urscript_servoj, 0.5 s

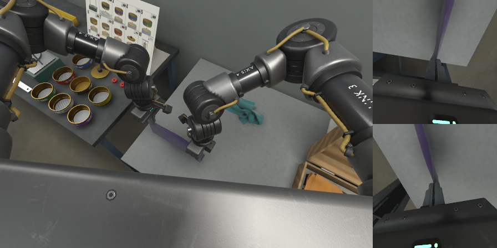R joints 81 -3 -115 114 -71 -18 144, 328 -20 146, 0 0 -100, 88 -47 0, 2. L joints 88 23 -121 111 -60 -13 57, 433 179 147, 0 0 -100, -88 47 0, 2. Torso joints 935. Base. Head 6 63. Camera 113 6 771, 45 5 -89, 10 -100 0
servoj([1.4182, -0.0610, -2.0071, 1.9875, -1.2359, -0.3114, 2.5202]) # right
rq_move(250) # right
servoj([1.5279, 0.3952, -2.1100, 1.9313, -1.0557, -0.2230, 0.9937]) # left
rq_move(250) # left
set_torso([0.935])
set_base([0.000, 0.000, 0.0000])
set_head([0.0994, 1.0980])

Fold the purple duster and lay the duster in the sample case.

servoj([1.4230, -0.0611, -2.0033, 1.9927, -1.2393, -0.3063, 2.5242]) # right
rq_move(255) # right
servoj([1.5294, 0.3958, -2.1043, 1.9337, -1.0644, -0.2199, 0.9970]) # left
rq_move(255) # left
set_torso([0.936])
set_base([0.000, 0.000, 0.0005])
set_head([0.0977, 1.0974])
